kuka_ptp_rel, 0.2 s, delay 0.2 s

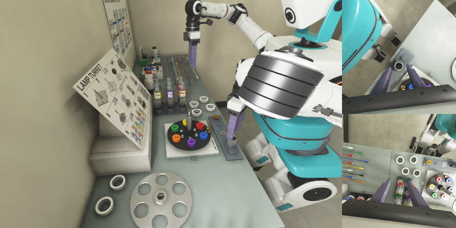R joints 140 56 -121 101 -62 98 -149, 417 -314 247, 0 0 -100, -15 99 0, 60. L joints 114 23 -102 134 -75 73 -110, 257 60 93, 0 0 -100, 59 81 0, 54. Torso joints 293. Base. Camera 452 576 547, 9 -81 -58, -100 -7 -5

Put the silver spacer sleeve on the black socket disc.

R: PTP_REL {A1 0.04, A2 0.04, A3 0.01, A4 0.07, A5 0.00, A6 0.01, A7 0.03}
L: PTP_REL {A1 -2.41, A2 -0.99, A3 -2.74, A4 0.29, A5 -4.46, A6 -1.56, A7 1.70}
